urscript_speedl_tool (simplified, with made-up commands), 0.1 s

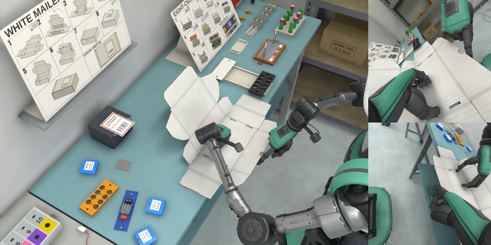R 346 1218 915, 24 97 6, -94 24 -23, 0, tips 26 83 87, 28 142 99, 5 40 64, -10 38 59, -21 38 55. L 118 1195 927, -6 100 4, -48 1 -88, 62, tips 15 -8 124, 21 -85 125, 4 -86 125, -12 -87 122, -27 -88 110. Base. Camera 2062, -1 75 66, 100 1 0

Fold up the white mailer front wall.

right: speedl(in_tool([-0.021, 0.009, -0.068, -0.18, 0.06, -0.03]), a=5)
right: rq_move(255)
right: set_thumb([0.000, 0.000, 0.000])
right: set_index([-0.006, 0.013, -0.013])
right: set_middle([0.000, 0.000, 0.000])
right: set_ring([0.000, 0.000, 0.000])
right: set_little([0.000, 0.000, 0.000])
left: speedl(in_tool([0.000, 0.000, 0.000, 0.00, 0.00, 0.00]), a=5)
left: rq_move(82)
left: set_thumb([0.000, 0.000, 0.000])
left: set_index([0.000, 0.000, 0.000])
left: set_middle([0.000, 0.000, 0.000])
left: set_ring([0.000, 0.000, 0.000])
left: set_little([0.000, 0.000, 0.000])
set_base([0.000, 0.000, 0.00])
